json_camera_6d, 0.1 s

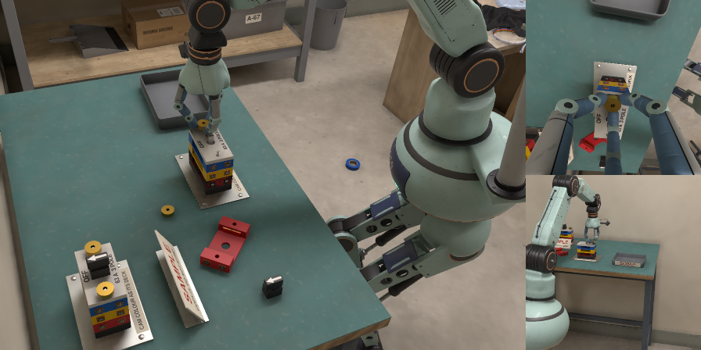R -118 -106 1108, -8 73 68, 100 5 7, 21, tips 0 -19 147, 16 10 147, -15 9 147. Camera 796, 9 -73 -68
{"arm": {"position": [-0.118, -0.106, 1.108], "rotation": [-0.012, -0.681, 0.732, 0.996, 0.053, 0.065], "gripper": 0.021, "thumb": [0.000, -0.019, 0.147], "index": [0.016, 0.010, 0.147], "middle": [-0.015, 0.009, 0.147]}}

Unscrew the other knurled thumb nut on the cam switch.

{"arm": {"position": [-0.118, -0.107, 1.108], "rotation": [-0.012, -0.682, 0.732, 0.997, 0.052, 0.065], "gripper": 0.029, "thumb": [0.000, -0.024, 0.147], "index": [0.020, 0.012, 0.147], "middle": [-0.020, 0.011, 0.146]}}
